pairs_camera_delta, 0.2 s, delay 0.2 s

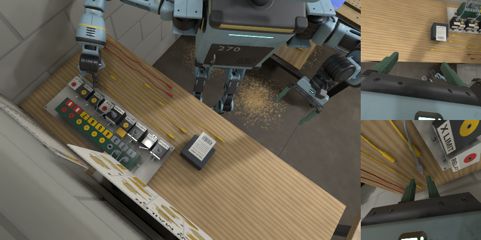R -426 -248 1184, -27 -8 96, -88 44 -21, 28. L 408 -36 902, -49 64 60, -68 -71 20, 110. Base. Camera 1140, 7 -33 -94

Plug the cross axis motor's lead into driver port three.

R: position x=-9 y=+10 z=+56 rotation rx=-6.3 ry=+2.2 rz=-5.4 | L: position x=+0 y=+0 z=+0 | base forward=+0 left=+0 turn_left=+0.0
